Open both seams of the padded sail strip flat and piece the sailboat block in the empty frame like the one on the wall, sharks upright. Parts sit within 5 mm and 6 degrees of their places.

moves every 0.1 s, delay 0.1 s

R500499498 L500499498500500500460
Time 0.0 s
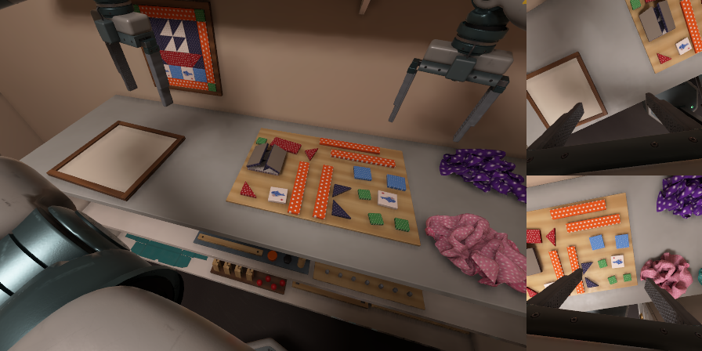C546 R595582363500600500583500444128e616531282 L429573386500600500583500444128e370523327 E534547

R502499493 L500499498500500500460
R505499485 L500499498500500500460
R510499472500501500500 L500499498500500500460
R516499458500502500500 L500498498500500500460
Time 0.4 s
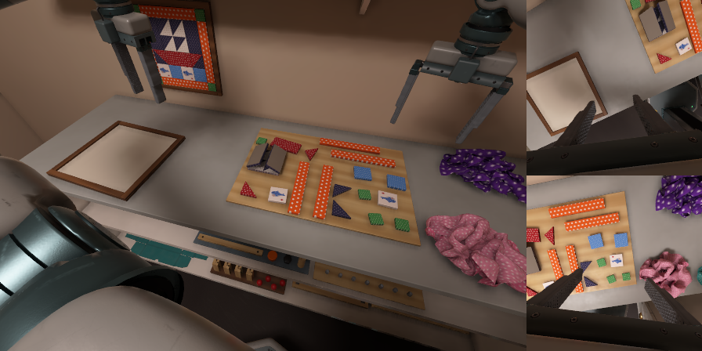C546 R596582359500600500583500444128e621531279 L429574386500600500583500444049e371523326 E534547

R521499443500504500500 L500498498500500500460
R525499432500505501500 L500498498501500500463
R527499425500506501500
R527499423500507501500
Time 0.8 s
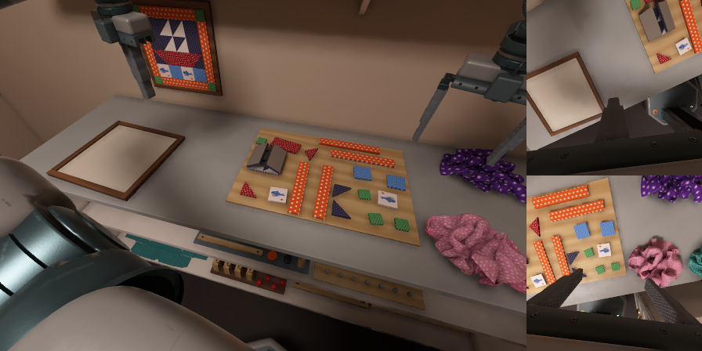C546 R604582339500600501580500439128e637533262 L429573386500600500583500444000e370523327 E534547

R527499422499507500500 L500499498
R527499422499507500500
R528499422499507501500e531502431
R528499422499507501500
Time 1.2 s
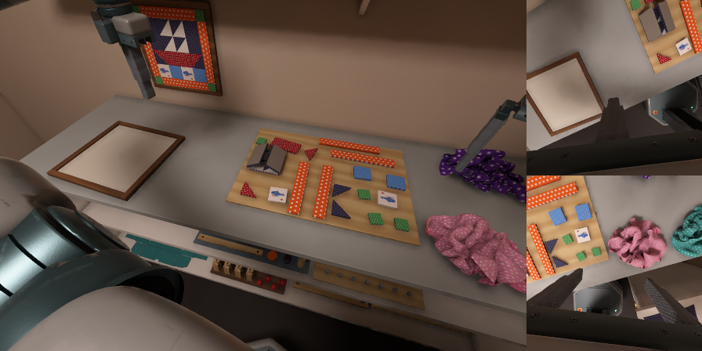C546 R613582313501600501574500433128e651534238 L429574386500600500583500444000e370523327 E534547

R528499422499507501500
R528499422499507500500
R528499423499507500500
R527499425499507500500
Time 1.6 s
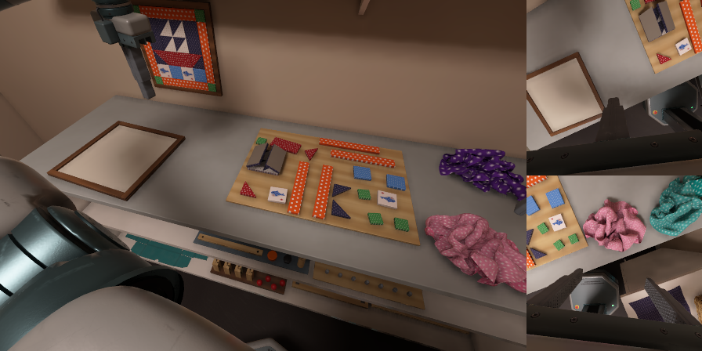C546 R623582286501600501568500427128e658537211 L429573386500600500583500444000e370523327 E534547

R524499433499507501500
R521499442499507501500e500507440
R516499455498506501500
R511499468499505500500
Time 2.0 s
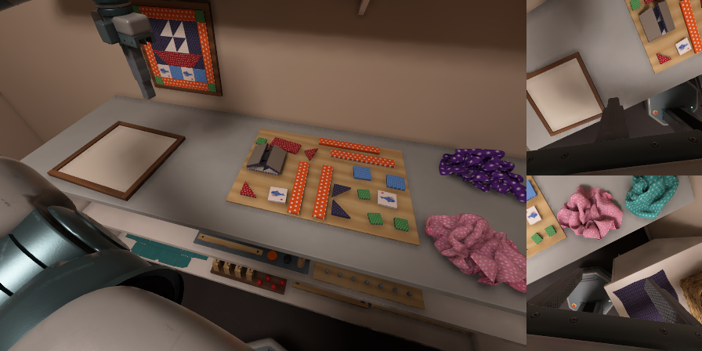C546 R630583266500600501562501422128e658540189 L429573387500600500583500444000e370523327 E534547

R507499481
hold
hold
hold
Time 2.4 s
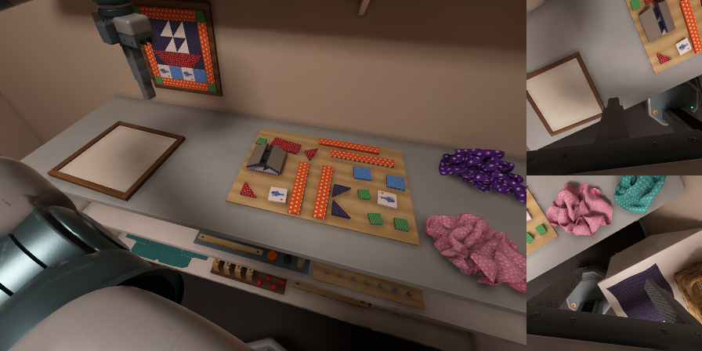C546 R632582261500600500560500420128e658541184 L429574387500600500583500444000e370523327 E534547

hold
hold
hold
R500499497 L499498497
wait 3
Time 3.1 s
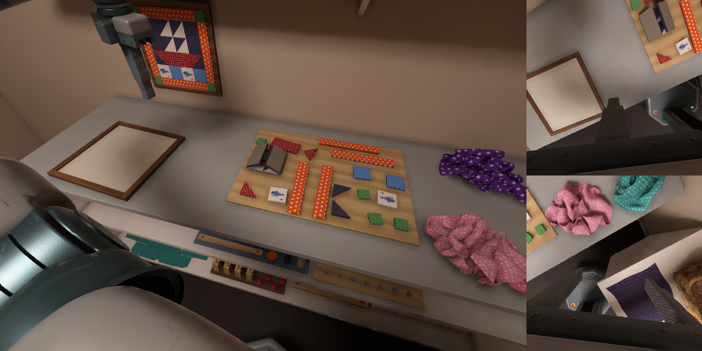C546 R632582261500600500560500420128e658541184 L429573386500600500583500444000e370524327 E534547

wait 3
R499499499 L499501499499499500500
L497504500499498499500
L496508500499496498500
L495512501499495497500e496513500
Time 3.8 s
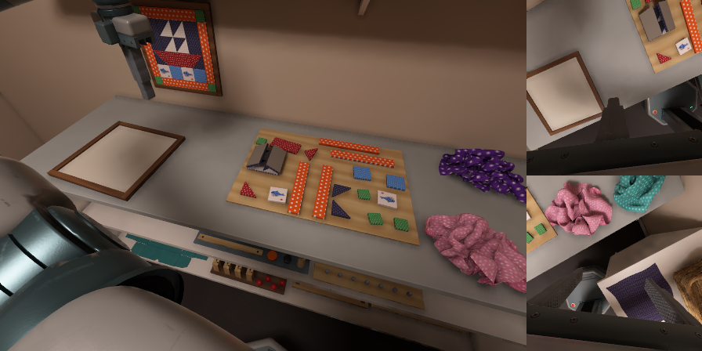C546 R632582261500600500560500420128e658540184 L428574386501600499584499445000e369525327 E534547

L495516501499494497500
L495519502498493497500
L496522502498493496500
L497526503497492496500
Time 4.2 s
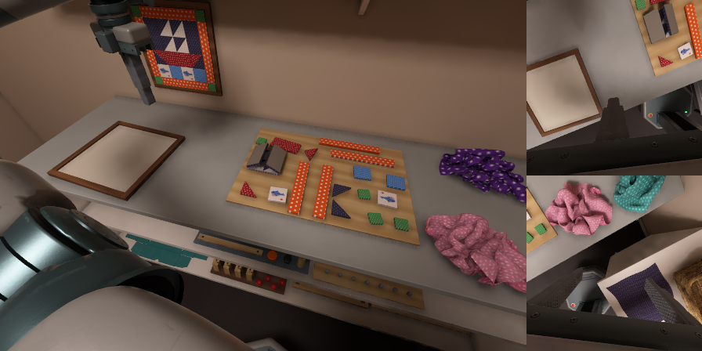C546 R632582261500600500560500420128e658540184 L427579387504600498587496451000e368530327 E534547

L500529504497491496500
L503531504496491496500e500528507
L507534504496492495500e501534509
L512535504496492495500e503539512
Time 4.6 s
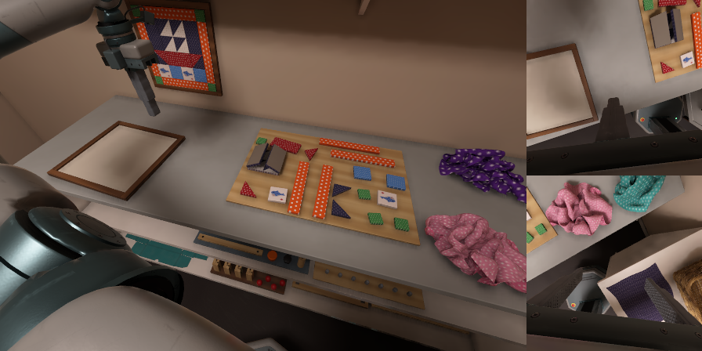C546 R632582261500600500560500420128e658540184 L427589389510599495591489460000e367539329 E534547

L517537505496492496500
L523537505495493497500
L529537506495494497500e516540521
L534535506496495497500e520537523
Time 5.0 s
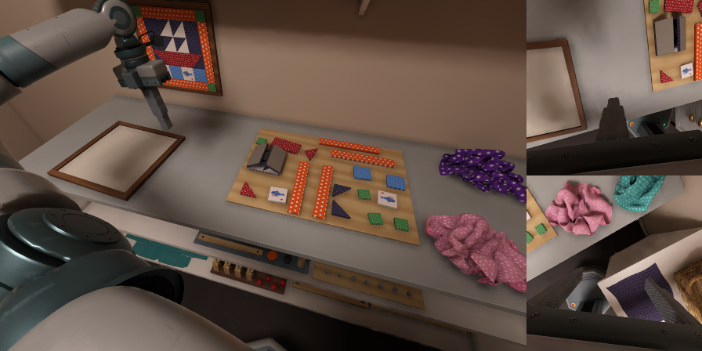C546 R632582261500600500560500420128e658540184 L432602391516598491594482470000e369552333 E534547

L539532507496496498500e523530524
L543530506497497499500e527529526
L547526507497497500500e531525528
L550523507e535523529
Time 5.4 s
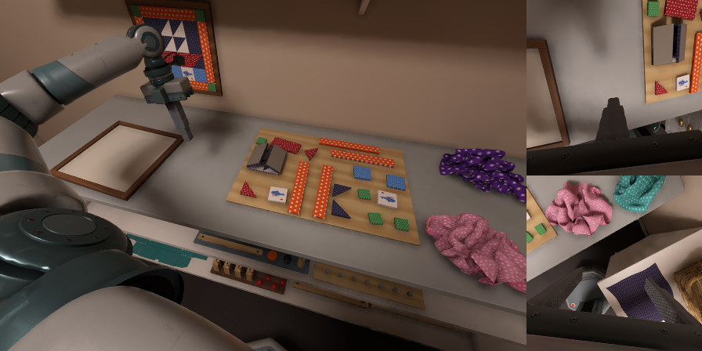C546 R632582261500600500560500420128e658540184 L445614394519597486595478476000e376563341 E534547

L551519507499499501500e537518529
L552514506500500502500e539512529
L551510506501500503500e541507529
L550506506502501504500e541501528
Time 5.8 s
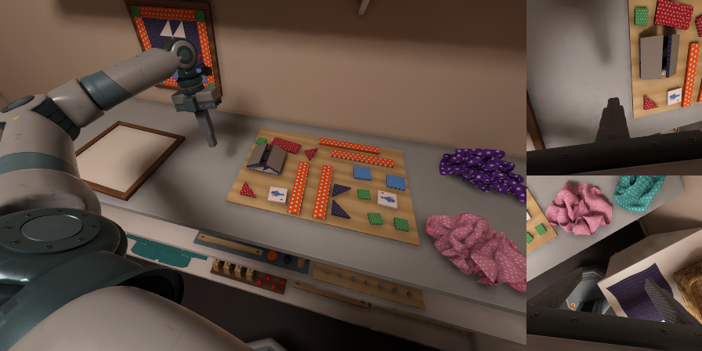C546 R632582261500600500560500420128e658540184 L465622396517597484595479478000e392570353 E534547

L547503507503501504500e540497526
L545500506504501505500e539492524
L541498506505501505500e539492522
L538496506505501505500e536489519
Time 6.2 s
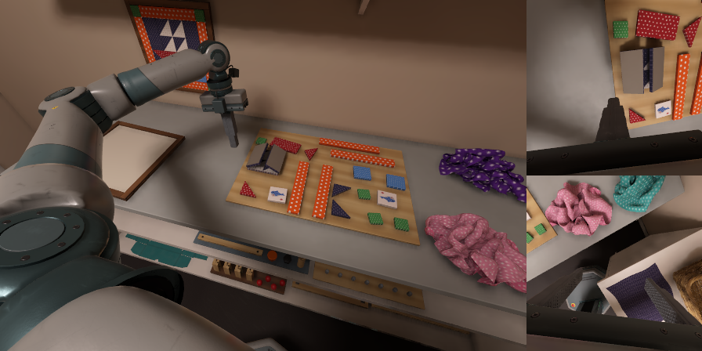C546 R632582261500600500560500420128e658540184 L479623399512598486596485476000e402569359 E534547

L534494506505501505500e534487517
L530492506506501504500e531485515
L526491505506501504500e527487512
L522491505505500504500e525488510
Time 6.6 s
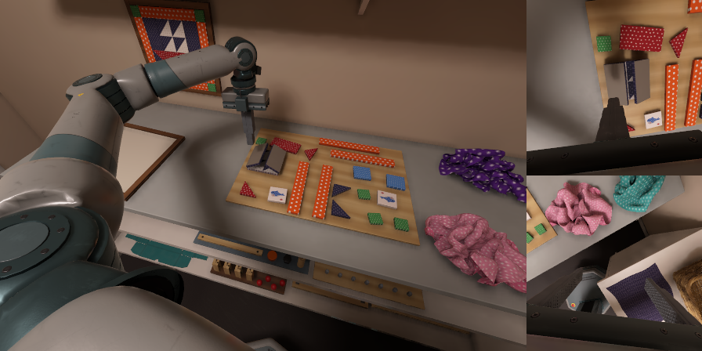C546 R632582261500600500560500420128e658540184 L492622401506599492596492475000e414565366 E534547

L518492505505500503500e523488509
L515493504504500503500e519489507
L511494503504500502500e514491505
L507495502
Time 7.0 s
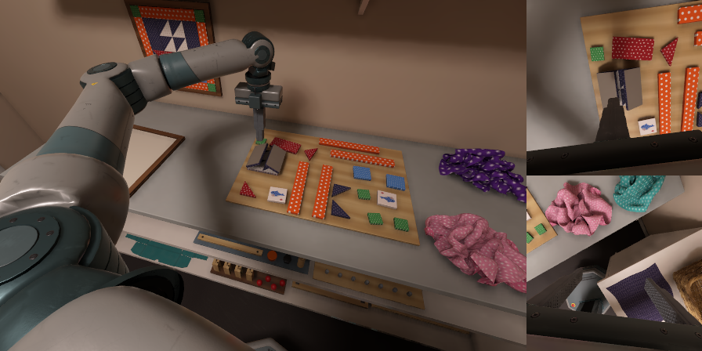C546 R632582261500600500560500420128e657540184 L499620403501600498597498474000e421560369 E534547

L503497501
L501498500
hold
L500499499
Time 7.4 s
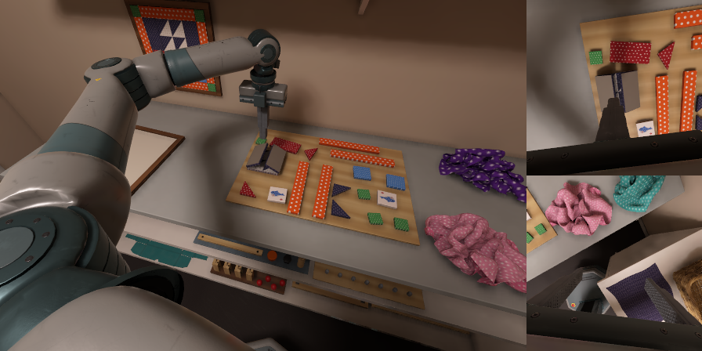C546 R632582261500600500560500420128e657540184 L501619404500600500597500474000e423559369 E534547

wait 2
L501508498
L502517497500501501500
L504524496
L505525496500501500500
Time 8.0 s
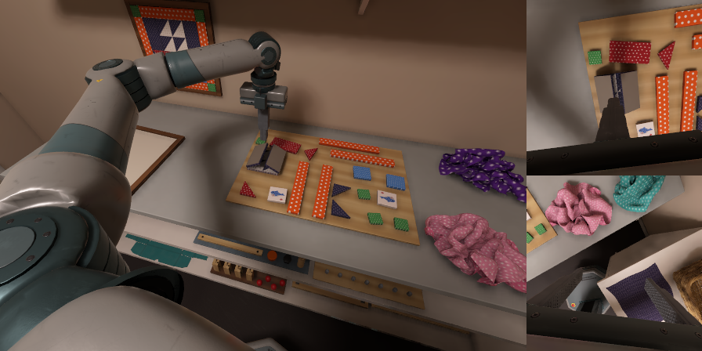C546 R632582261500600500560500420128e658540184 L502622403500600500596500473000e424561369 E534547

L505526496
L504524496
L502521497500501500500
L501515499
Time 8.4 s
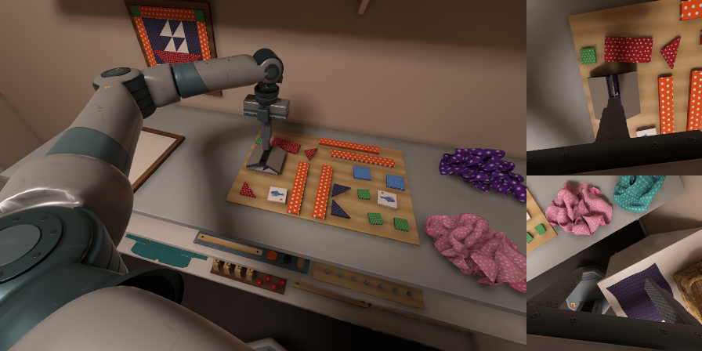C546 R632582261500600500560500420128e657540184 L503631402500600500596500473000e425565369 E534547

L500510499
L499506499
hold
L499501499500500500510
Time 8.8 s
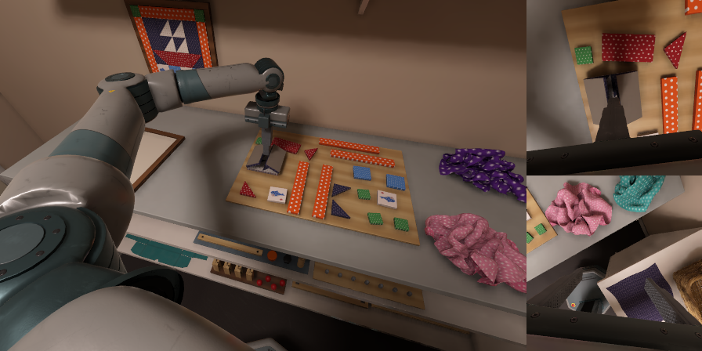C546 R632582261500600500560500420128e657540184 L504635402500600500596500472000e425566369 E534547

L499500499500500500509
hold
L499505499500500500500
L499504499500500500514
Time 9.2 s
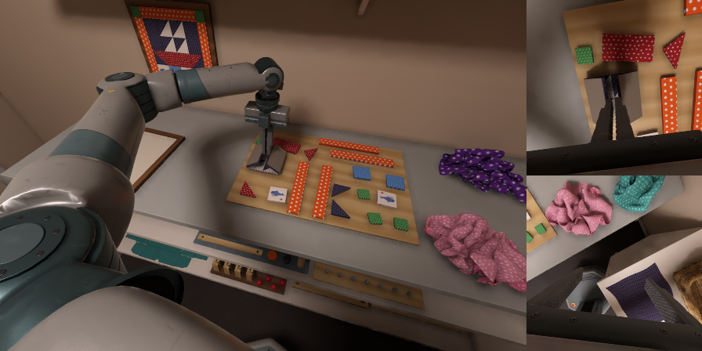C546 R632582261500600500560500420128e657540184 L504634403500600500596500472006e425566370 E534547

L499501499
L499499499
L499501499
L499499499
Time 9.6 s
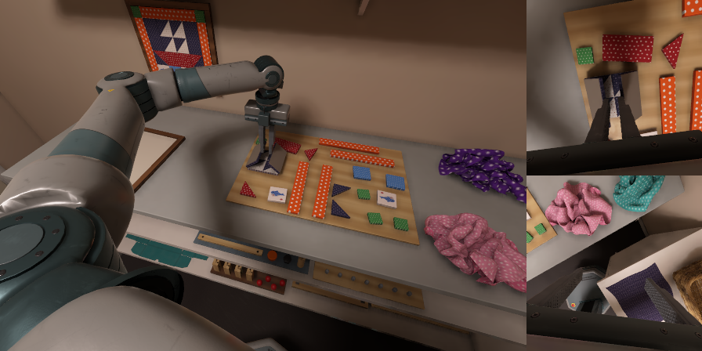C546 R632582261500600500560500420128e658540184 L504633403500600500596500472018e425566370 E534547

L499498499
L499497499
hold
hold
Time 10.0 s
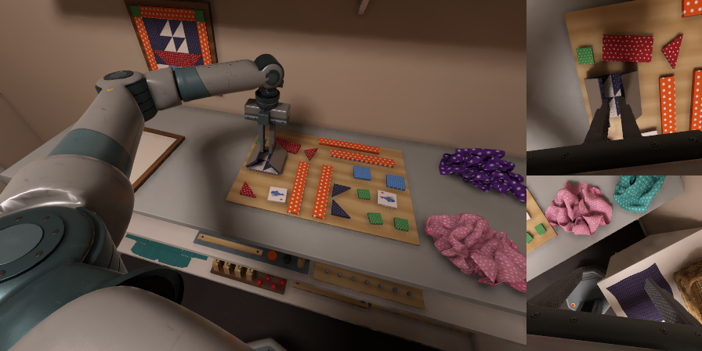C546 R632582261500600500560500420128e657540184 L504632402500600500596500472020e425565369 E534547

hold
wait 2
L499499501
hold
hold
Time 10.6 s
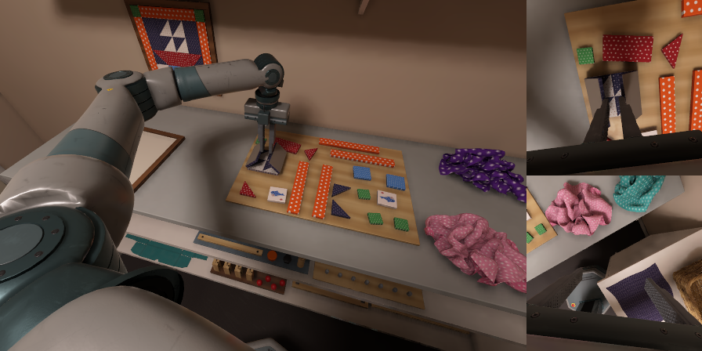C546 R632582261500600500560500420128e657540184 L503632402500600500596500472020e425565369 E534547

hold
L499499499500500500480
hold
hold
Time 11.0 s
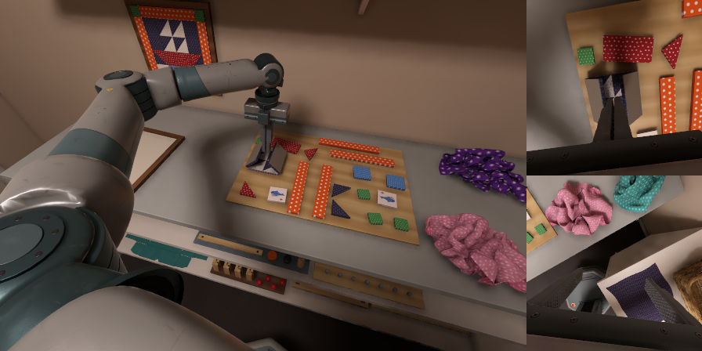C546 R632582261500600500560500420128e657540184 L503632402500600500596500472000e425565369 E534547

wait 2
L500501498
L500504497
L499509497e501501500
L499513498
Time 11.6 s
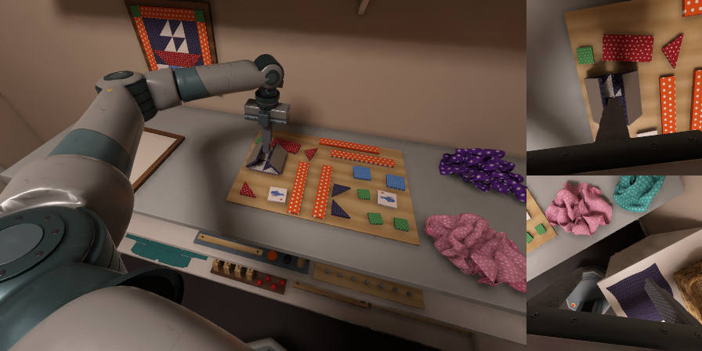C546 R632582261500600500560500420128e657540184 L503633402500600500596500472000e425566369 E534547

L499514499
L499513499
hold
L500503499500500500520
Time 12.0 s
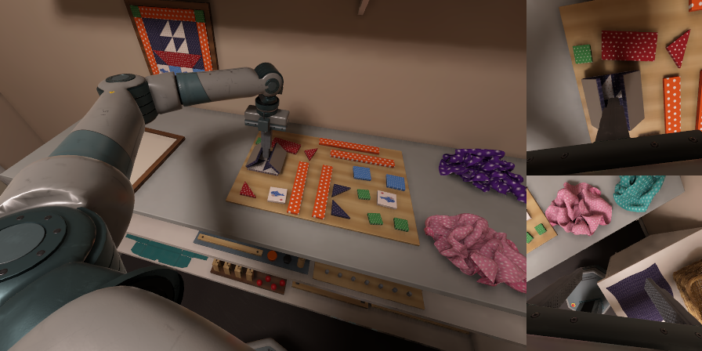C546 R632582261500600500560500420128e657540184 L503638402500600500596500472000e425567369 E534547

L500498499
L500495499500500500540
L500494500500500500540
L499493500500500500540
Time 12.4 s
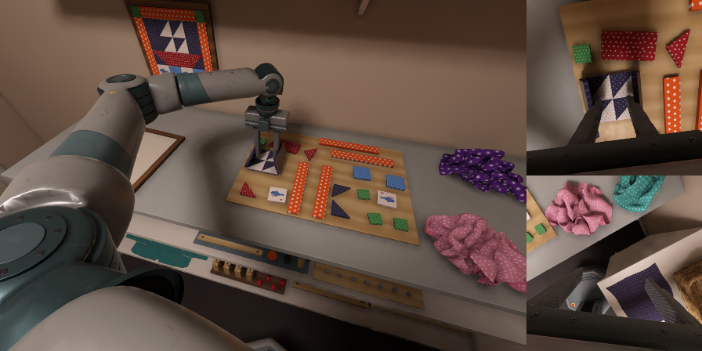C546 R632582261500600500560500420128e657540184 L504637402500600500596500472060e425567369 E534547

L499494499501500500540
L499496499501500500540
hold
hold
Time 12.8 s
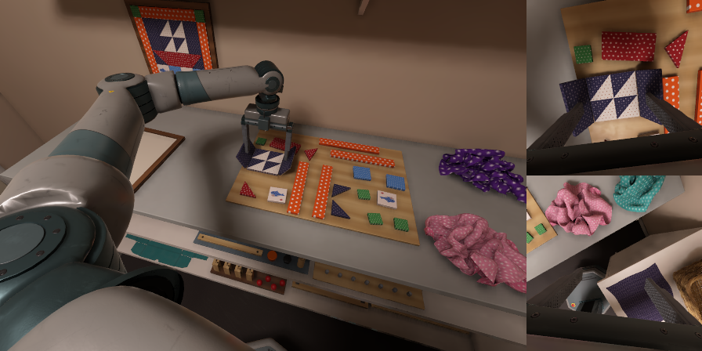C546 R632582261500600500560500420128e657540184 L503636402500600500596500472128e425566369 E534547

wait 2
L499504499
L499508499
L499513499
L500513499
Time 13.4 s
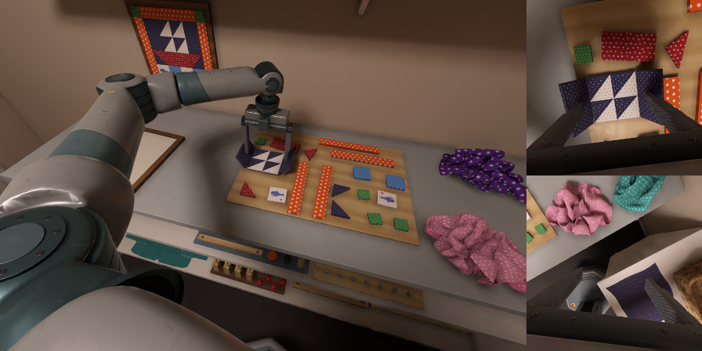C546 R632582261500600500560500420128e657540184 L503637402500600500596500472128e425567369 E534547

L500512499
L500508500
L499504500
hold
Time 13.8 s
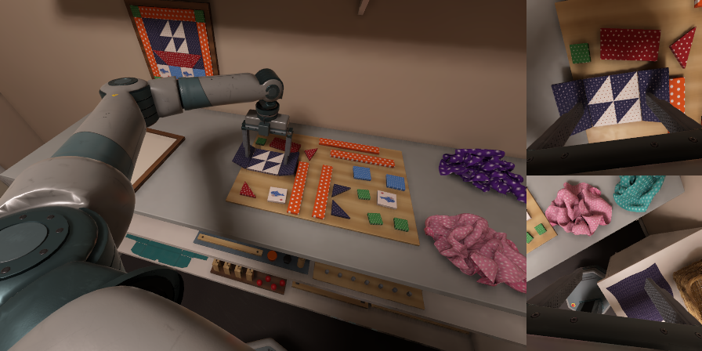C546 R632582261500600500560500420128e657540184 L503642402499600500596501472128e425569369 E534547

L499500499
hold
hold
L500499499
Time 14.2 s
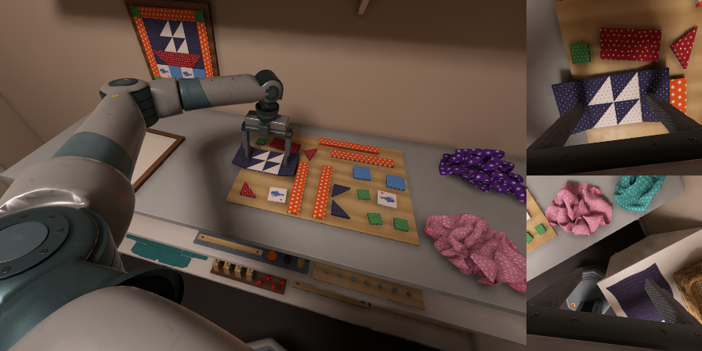C546 R632582261500600500560500420128e657540184 L503642402500600500596500472128e425569369 E534547

L500498499500499500500
L500496499500493500500
L499495499500484499500
L499494499500473499500
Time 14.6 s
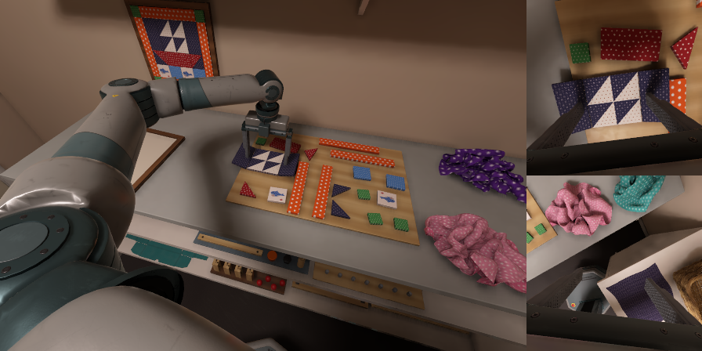C546 R632582261500600500560500420128e657540184 L503642402500600500597501475128e425569369 E534547

L499495499500464500497e502498501
L499494500500459500500
L500494500500457500500
L500493500500456500500
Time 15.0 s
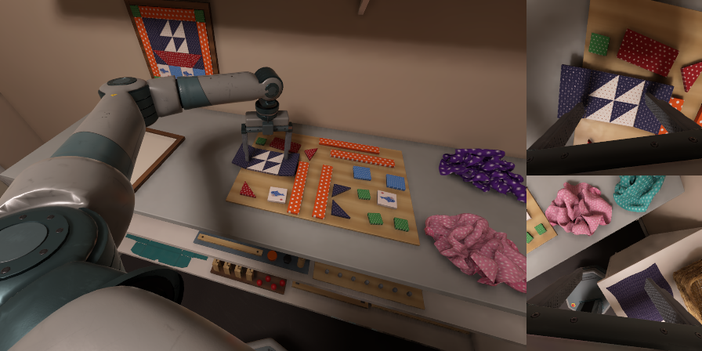C546 R632582261500600500560500420128e658540184 L503640402500600500599500512125e425568369 E534547

L499494499500456500500
L499494500500456500500
L499495500500456500500
L499496500500456500500e503499501
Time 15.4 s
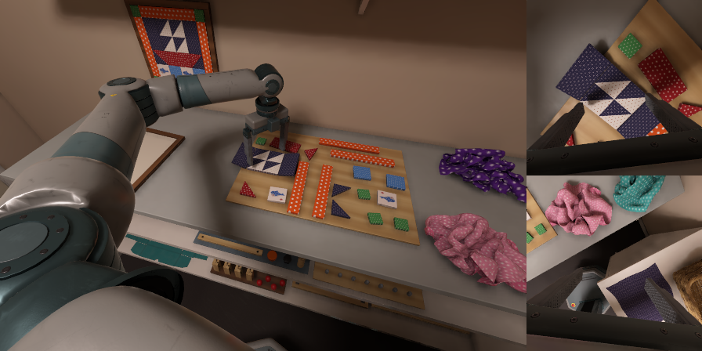C546 R632582261500600500560500420128e657540184 L503638402500600500579500561125e425569369 E534547

L499497500500458500500
L499498500500465500500
L499499500500475500500
L499499500500486500500
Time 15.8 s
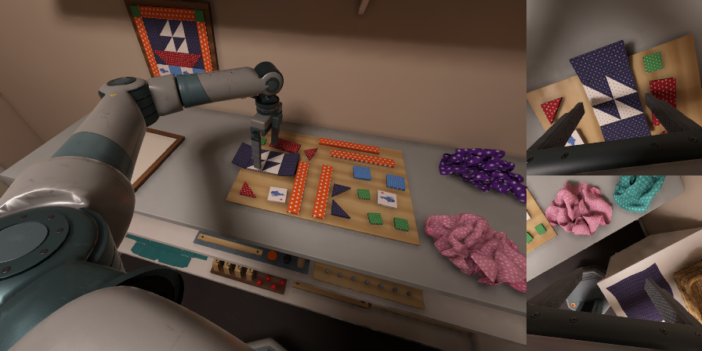C546 R632582261500600500560500420128e657540184 L503637402500600500540500592125e425569369 E534547

hold
hold
hold
L499506498
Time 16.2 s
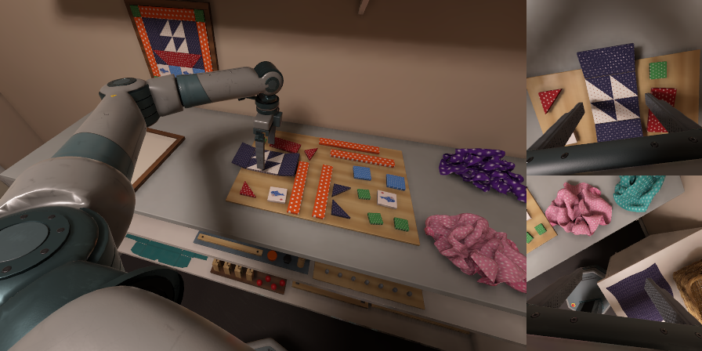C546 R632582261500600500560500420128e657540184 L503637402500600500528500596125e425569369 E534547

L499513498500499500500
L499517498
L500516499
L500512499
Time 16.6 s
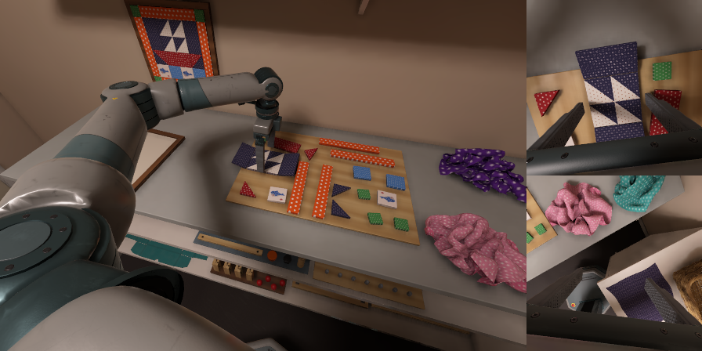C546 R632582261500600500560500420128e657540184 L503641402499600499528501596125e425571369 E534547

L499509499
L499506499
hold
hold
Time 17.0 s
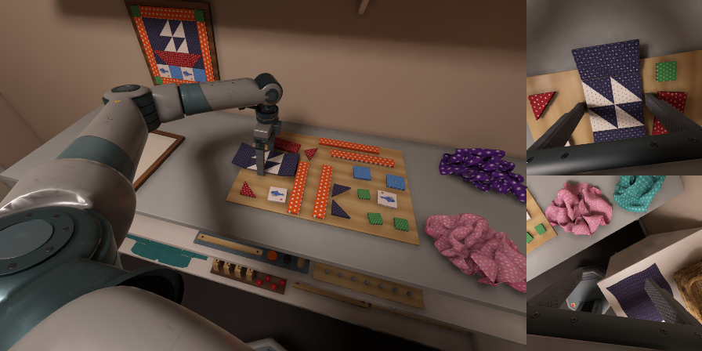C546 R632582261500600500560500420128e657540184 L503645402499600499528501596125e425572368 E534547

hold
L500500499501500499481
hold
hold
L499500499500500500492
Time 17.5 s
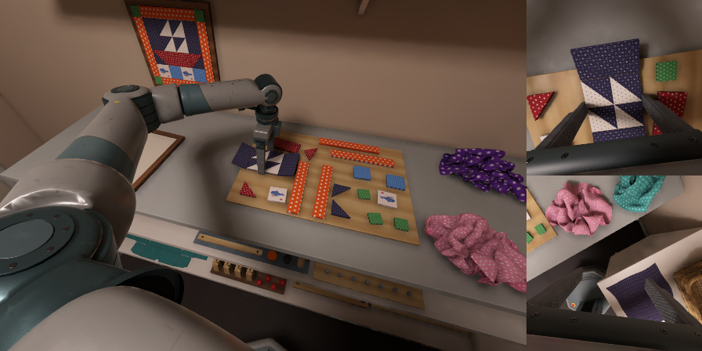C546 R632582261500600500560500420128e657540184 L503645402500600500528500596111e425573368 E534547

hold
hold
L499491500
L495482500
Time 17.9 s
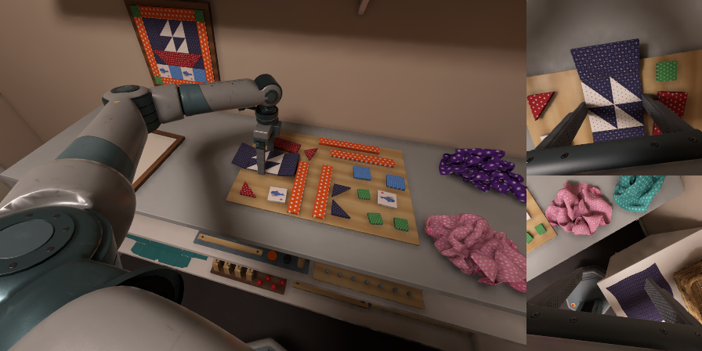C546 R632582261500600500560500420128e657540184 L503645402500600500528500596111e425573368 E534547

L481473503
L463470505500501500500e473484494
L442474509e458481488
L429480511
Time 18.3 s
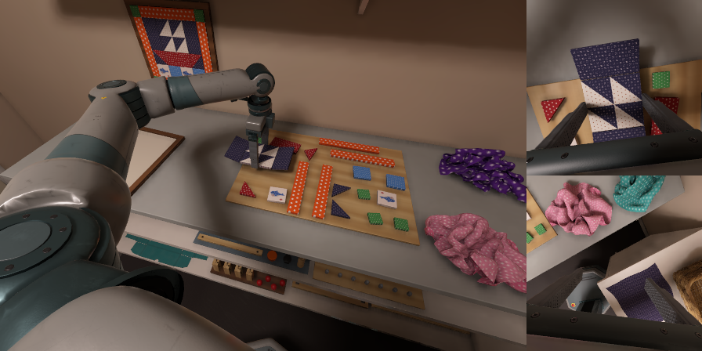C546 R632582261500600500560500420128e657540184 L493636404500600500529500596111e416568366 E534547

L421488513500501500500
L419494513
L419497513
L419498513500501501500
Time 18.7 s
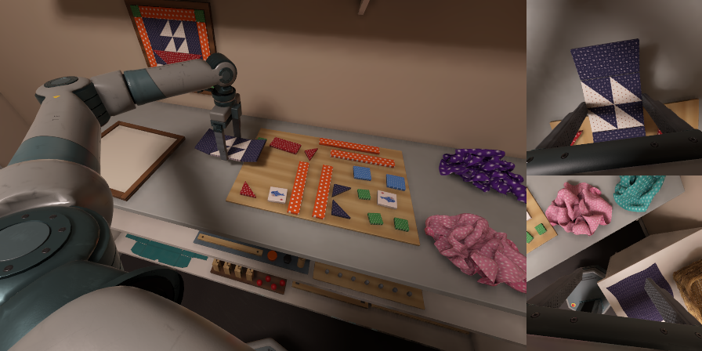C546 R632582261500600500560500420128e658540184 L469633408500600500529500596111e401564360 E534547

L419498513
L419499512500501500500
L419499513500501500500
L419498513
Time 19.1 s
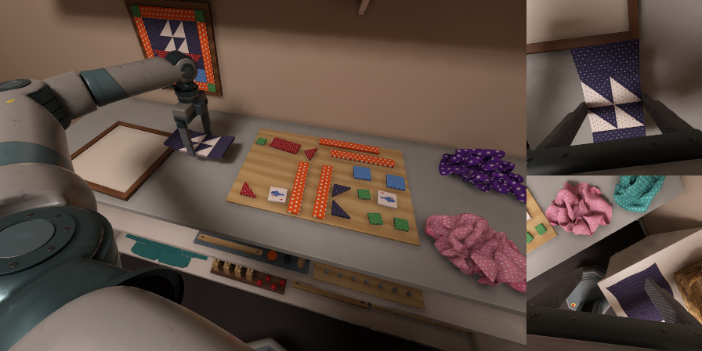C546 R632582261500600500560500420128e658540184 L441633413500600500531500595111e386561350 E534547

L419498513500501501500
L419498513501501501500
L420499512
L423498512501501500500
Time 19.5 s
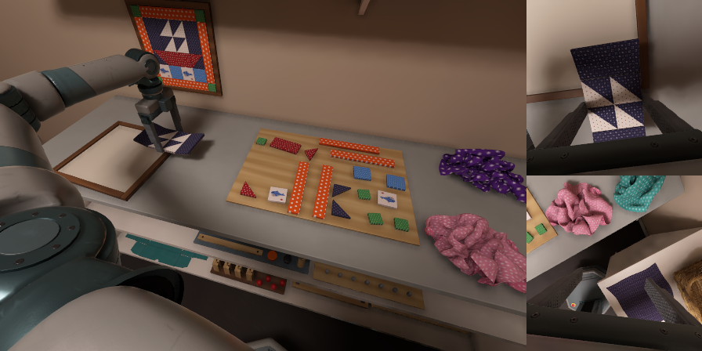C546 R632582261500600500560500420128e658540184 L413633418500600500532500595111e377559342 E534547

L431499510500501501500
L443501509500501501500
L459503506500501501500
L473505504501501501500
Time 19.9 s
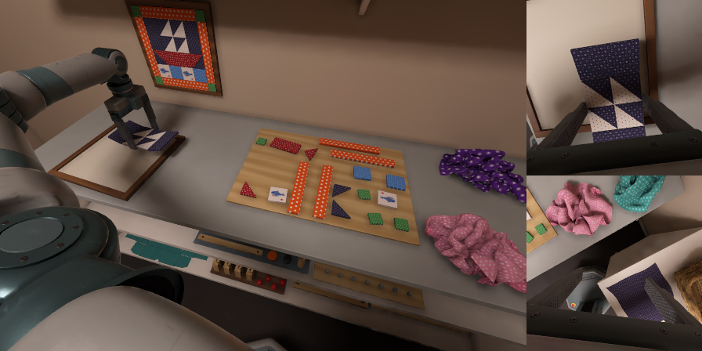C546 R632582261500600500560500420128e658540184 L390634422501600499533500594111e374557339 E534547

L486505501
L494504499
L499502499
L500501499
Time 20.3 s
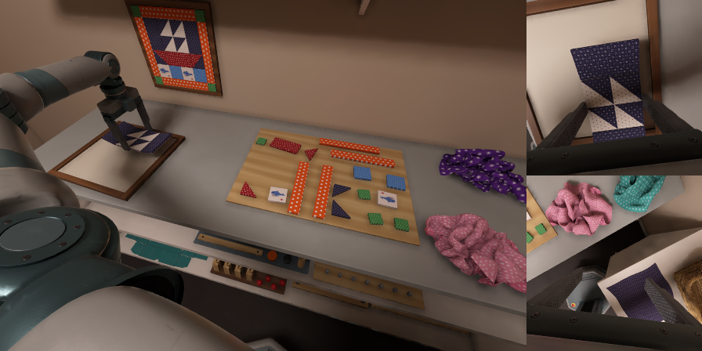C546 R632582261500600500560500420128e658540184 L385636423500600500534500594111e374558339 E534547

L501500499
hold
hold
hold
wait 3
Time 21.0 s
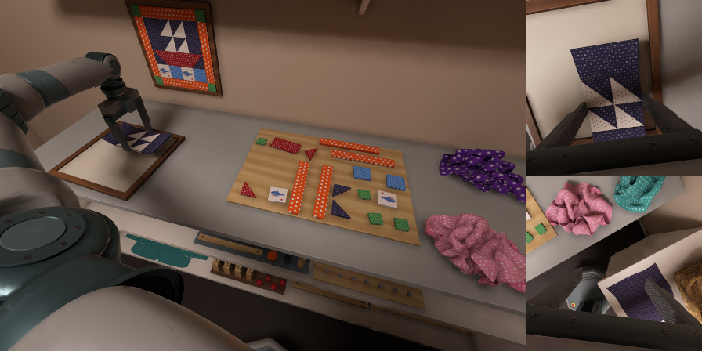C546 R632582261500600500560500420128e658540184 L385637423500600500534500594111e374558339 E534547

L501498498
hold
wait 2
L497500500
L492502502
